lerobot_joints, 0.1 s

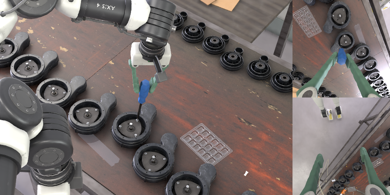R joints 156 -9 -92 87 -83 39 -172, 424 85 406, 0 0 -100, 0 100 0, 124. L joints -38 146 30 60 -67 38 -160, 637 559 206, -9 8 -99, -100 1 9, 23. Torso joints 466. Camera 503 -343 1241, 10 64 -77, 99 -12 3
{"right_j1.pos": 156.2, "right_j2.pos": -9.1, "right_j3.pos": -92.3, "right_j4.pos": 86.9, "right_j5.pos": -82.6, "right_j6.pos": 39.3, "right_j7.pos": -172.0, "right_grip.pos": 100, "left_j1.pos": -37.9, "left_j2.pos": 146.5, "left_j3.pos": 29.8, "left_j4.pos": 59.9, "left_j5.pos": -67.0, "left_j6.pos": 38.0, "left_j7.pos": -159.8, "left_grip.pos": 19, "t1.pos": 465.8}

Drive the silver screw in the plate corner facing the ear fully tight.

{"right_j1.pos": 156.3, "right_j2.pos": -9.1, "right_j3.pos": -92.2, "right_j4.pos": 86.9, "right_j5.pos": -82.7, "right_j6.pos": 39.3, "right_j7.pos": -172.0, "right_grip.pos": 100, "left_j1.pos": -37.1, "left_j2.pos": 146.4, "left_j3.pos": 29.4, "left_j4.pos": 60.6, "left_j5.pos": -66.8, "left_j6.pos": 38.0, "left_j7.pos": -166.2, "left_grip.pos": 0, "t1.pos": 465.2}
